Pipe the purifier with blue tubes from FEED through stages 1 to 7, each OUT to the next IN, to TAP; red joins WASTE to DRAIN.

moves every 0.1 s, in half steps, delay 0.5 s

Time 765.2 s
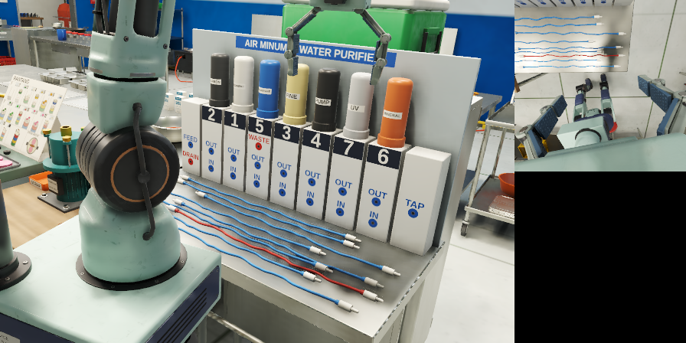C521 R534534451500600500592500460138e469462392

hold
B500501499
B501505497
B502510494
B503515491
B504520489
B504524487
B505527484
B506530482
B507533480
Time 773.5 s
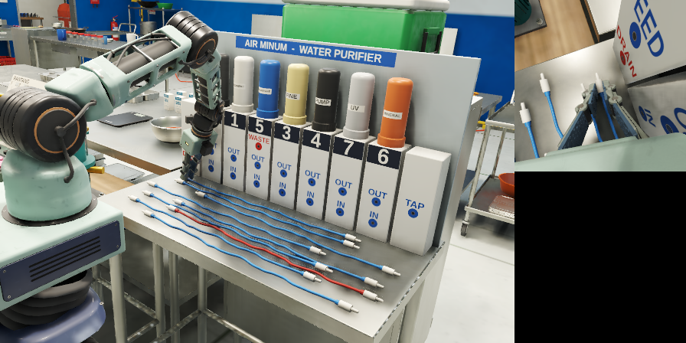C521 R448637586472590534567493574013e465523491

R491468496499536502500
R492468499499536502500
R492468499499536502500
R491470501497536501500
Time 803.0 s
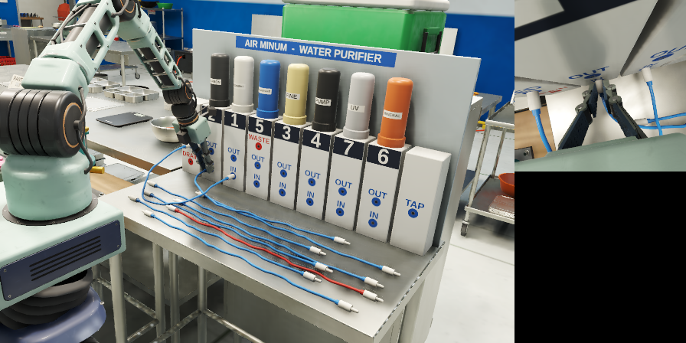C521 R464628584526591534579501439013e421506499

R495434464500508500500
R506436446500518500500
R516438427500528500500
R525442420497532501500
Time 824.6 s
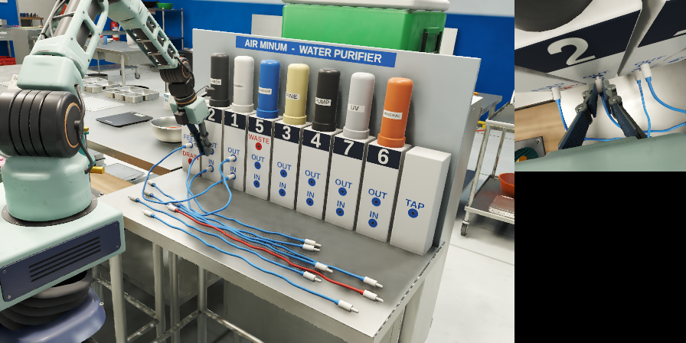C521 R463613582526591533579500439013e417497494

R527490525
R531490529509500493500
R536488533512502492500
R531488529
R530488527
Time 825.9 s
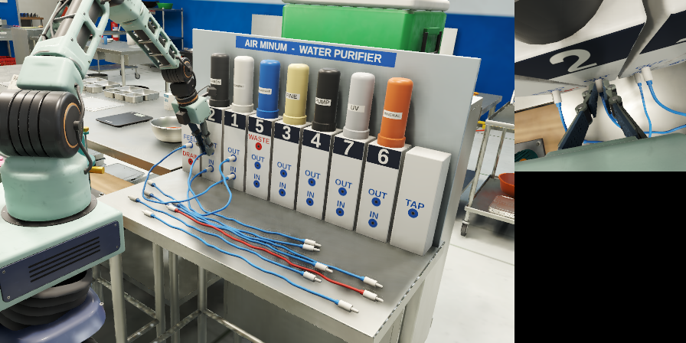C521 R464613584526591534579500439013e417499495

R500494500
R496474494
R492454486
R492446471500504500496e477462470
R496452455500510500500
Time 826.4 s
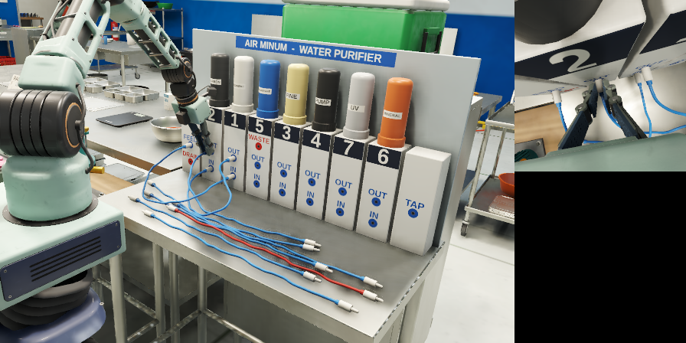C521 R464613584526591534579500439013e417498494

R505466433500518500500
R518482415498528499500
R532494407497534501500
R541500411497534501500
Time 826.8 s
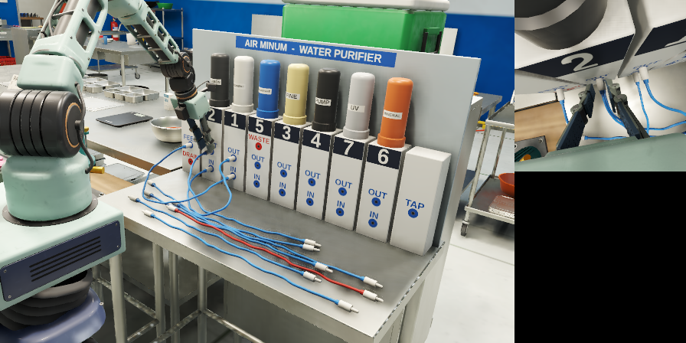C521 R463608582526590534579500439026e416495492

R552504415500534500500
R563506421498534499500
R569508428498534499500
R572510429498534499500
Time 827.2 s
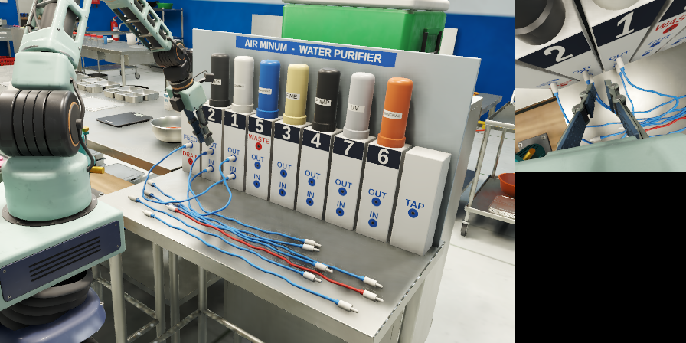C521 R464600569530590530571500429022e410486483

R572510429500534500500
R575510428500532500500
R574508430498532499500
R572508431498532499500
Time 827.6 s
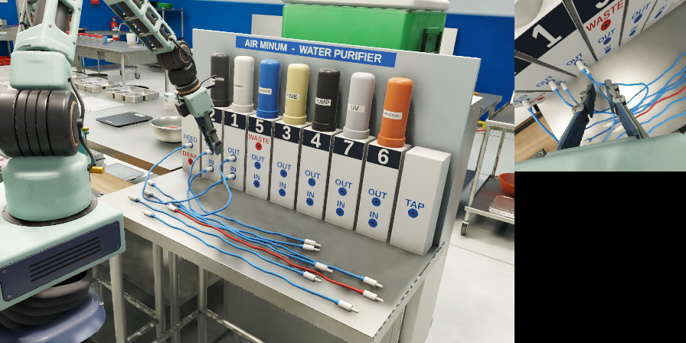C521 R475600550536591522551501414022e408482479

R574508430500534500500
R574510430500534500500
R574508432500532500500
R572508431498532499500
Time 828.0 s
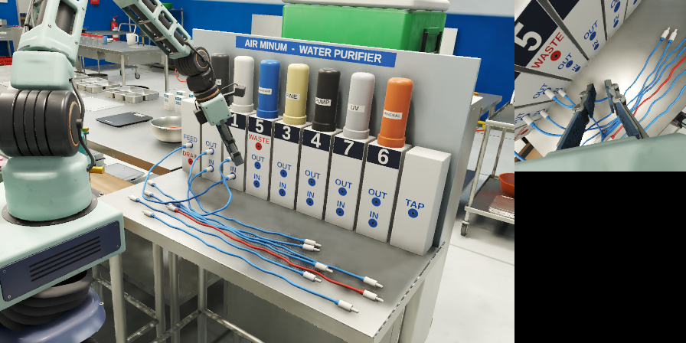C521 R491602535541591512528501404022e412483480

R572512431498532499500
R572520431500534500500
R566536435500534500500
R557552443500534500500
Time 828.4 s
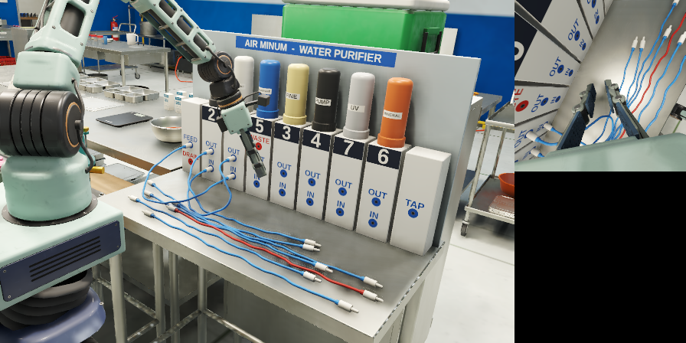C521 R507604520542591502503501400022e419485483

R546566454501532498500
R536570463501528498500
R521564474498518499500
R509550488
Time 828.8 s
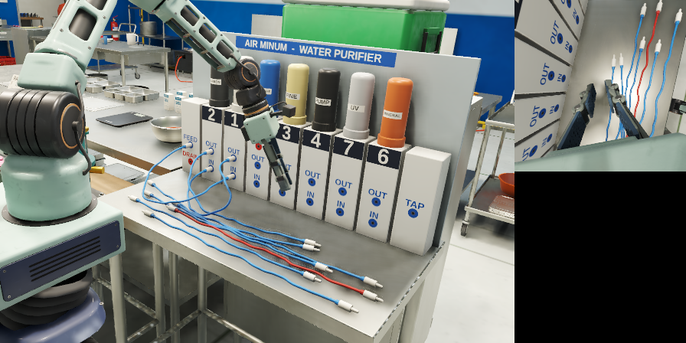C521 R523607505541591491478500402022e429490486

R503528499501500498500
hold
hold
hold
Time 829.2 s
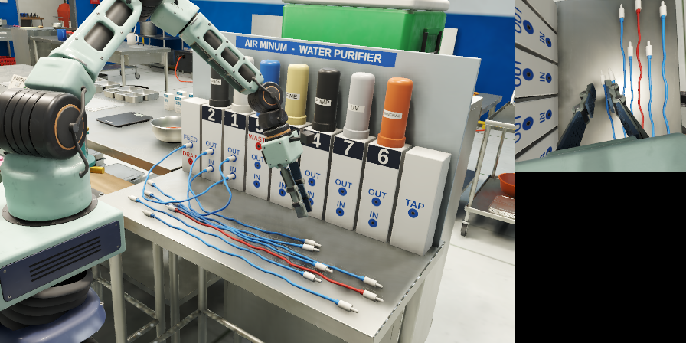C521 R532619495538591482458500409022e440502493

R502516501
R503532499
R505538498
R505530498
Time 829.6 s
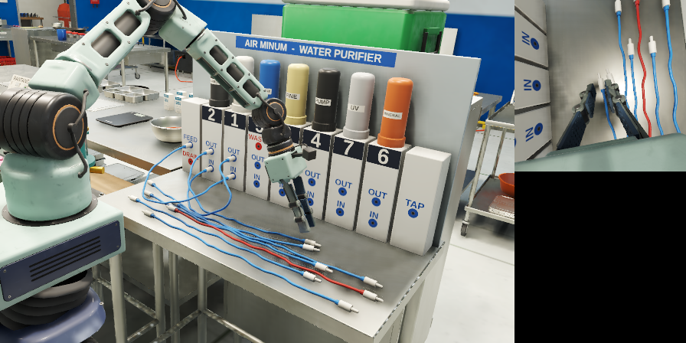C521 R535628492537591480453500412022e443507495

R503524497501500498500
R503520499
R501514498
hold
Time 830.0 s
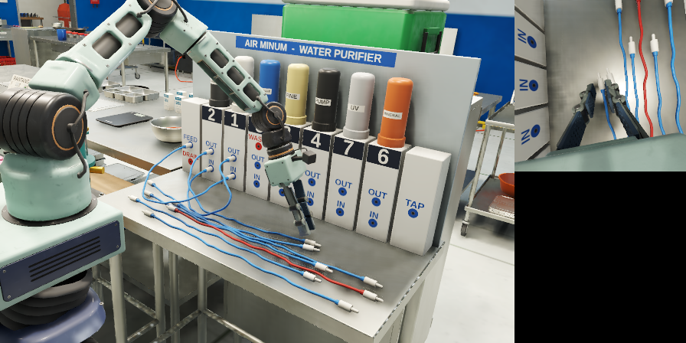C521 R535631492537591480453500412022e444509496

R502500501500500500500
R500500500500500500478
R500500500
hold
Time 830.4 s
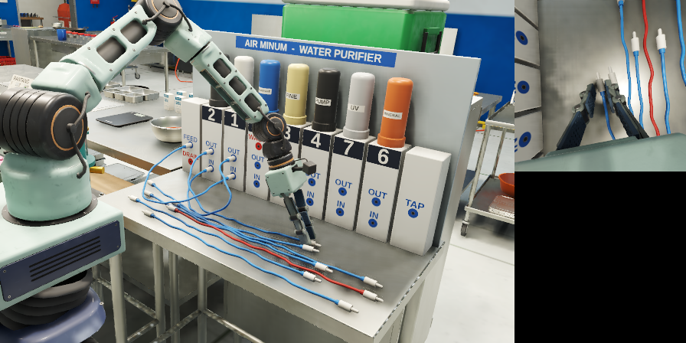C521 R536636492538590480453500412022e446513497

hold
hold
hold
hold
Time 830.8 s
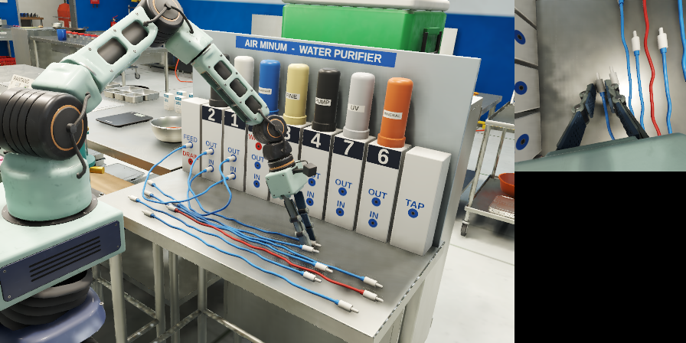C521 R536637492538590480453500412020e446513497

hold
R500480500500492500500
R498456499500480500500
R495438502500470500500
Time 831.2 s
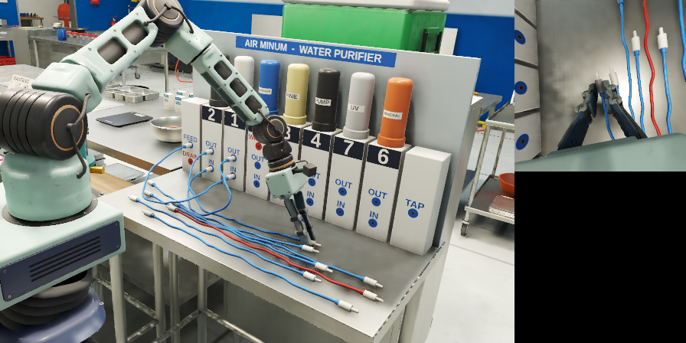C521 R536637492538590480453500412013e446513497

R493430506500466500500
R491426512497464501500
R487428516497464501500
R485432522499466502500
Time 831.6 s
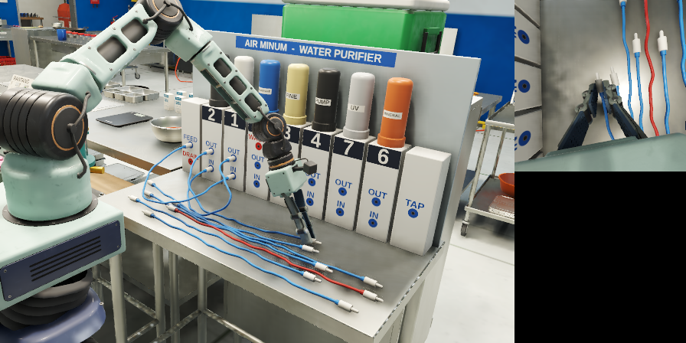C521 R536635492539590482457500410013e446512496

R484434526500464500500
R480438529500464500500
R478446534500464500500
R473460541499464502500
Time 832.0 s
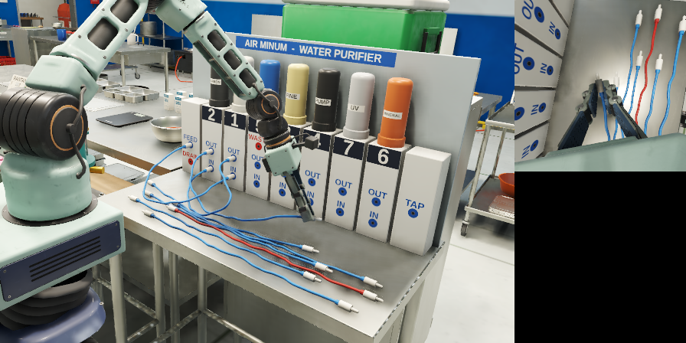C521 R534619494542590492481500402013e444496487

R469470546499464502500
R463482550500464500500
R459492555502464501500
R461504556502464501500
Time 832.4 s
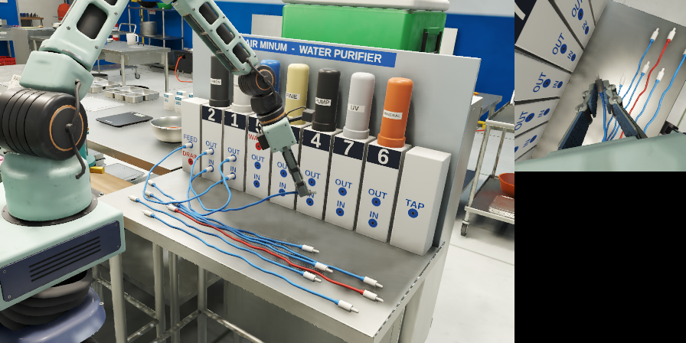C521 R530605500543590503508500400013e440484475

R466512555499464502500
R470524555499464502500
R475536553500462500500
R483550545502462501500
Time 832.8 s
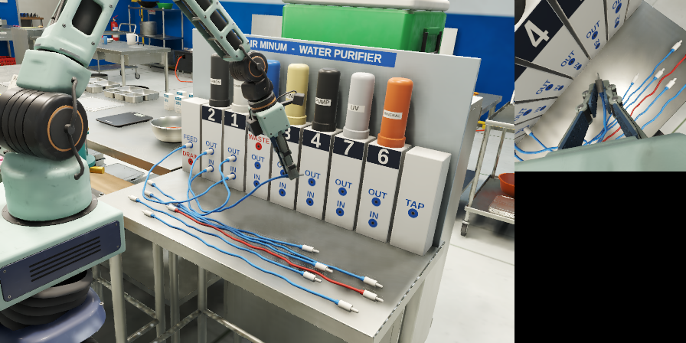C521 R523600510541590514535500406013e438478467

R488556542502464501500
R496554537502470501500
R501550530502476501500
R505546526502486501500
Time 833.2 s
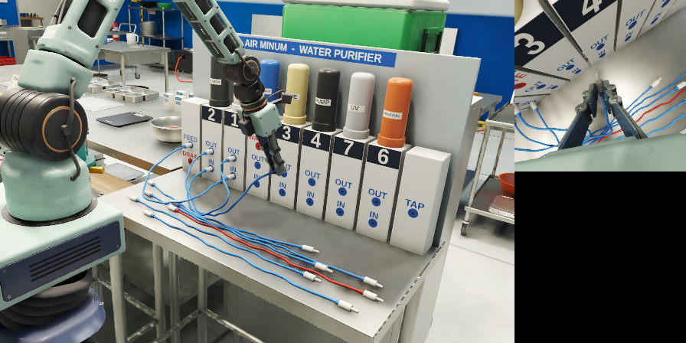C521 R516602521535591523556499417013e442478465

R507546522
R509542521500500500500
R511538517
R507522509
